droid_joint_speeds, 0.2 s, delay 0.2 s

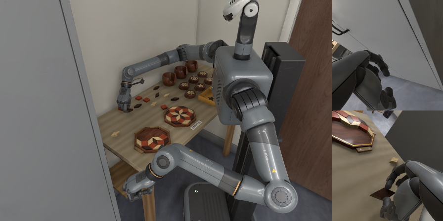R joints 41 61 -49 87 103 -58 -57, 588 -249 43, 1 0 -100, 26 97 0, 8, tips 17 28 108, 25 62 109, 6 44 65, -13 41 58. L joints -21 53 0 135 26 -70 42, 446 363 106, 0 1 -100, -98 -18 -1, 13, tips 17 -26 108, 26 -67 109, 6 -44 74, -13 -40 67. Torso joints 686. Base. Camera 331 872 868, 2 -80 -59, -100 -1 -1

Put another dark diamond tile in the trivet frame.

[-0.05, -0.02, -0.18, 0.68, -0.48, 0.21, 0.62, 1.00, 0.000, 0.000, 0.000, 0.000, 0.000, 0.000, 0.000, 0.000, 0.000, 0.000, 0.000, 0.000, -0.01, 0.00, 0.01, 0.01, 0.00, 0.00, 0.00, 0.87, 0.000, 0.000, 0.000, 0.000, 0.000, 0.000, 0.000, 0.000, 0.000, 0.000, 0.000, 0.000, 0.000, 0.000, 0.000, 0.00]
